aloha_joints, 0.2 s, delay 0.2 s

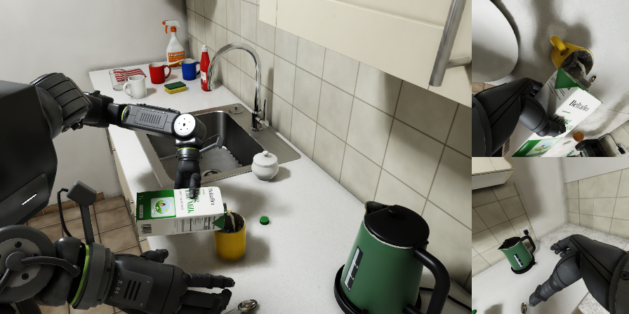R joints 73 47 -66 133 45 -64 117, 473 -10 337, 11 79 -60, 98 -17 -4, 81, tips 13 -10 103, 18 89 104, 3 90 105, -11 90 102, -24 88 86. L joints -51 48 41 125 104 -73 112, 300 308 151, 39 -92 -10, 10 -6 99, 53, tips 13 -8 105, 18 -74 105, 3 -74 106, -10 -75 102, -23 -74 92. Torso joints 866. Camera 640 -293 706, -30 79 -53, 94 35 -1
[-0.889, 0.837, 0.714, 2.182, 1.822, -1.275, 1.957, 0.66, 0.013, -0.008, 0.105, 0.018, -0.074, 0.105, 0.003, -0.074, 0.106, -0.010, -0.075, 0.102, -0.023, -0.074, 0.092, 1.269, 0.819, -1.154, 2.317, 0.790, -1.110, 2.046, 1.00, 0.013, -0.010, 0.103, 0.018, 0.089, 0.104, 0.003, 0.090, 0.105, -0.011, 0.090, 0.102, -0.024, 0.088, 0.086, 0.866]

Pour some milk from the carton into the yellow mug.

[-0.897, 0.798, 0.717, 2.205, 1.767, -1.244, 1.886, 0.48, 0.014, -0.033, 0.100, 0.018, -0.059, 0.104, 0.003, -0.064, 0.104, -0.010, -0.072, 0.102, -0.023, -0.073, 0.092, 1.269, 0.820, -1.154, 2.319, 0.790, -1.111, 2.047, 1.00, 0.013, -0.010, 0.103, 0.018, 0.089, 0.104, 0.003, 0.090, 0.105, -0.011, 0.090, 0.102, -0.024, 0.088, 0.086, 0.866]
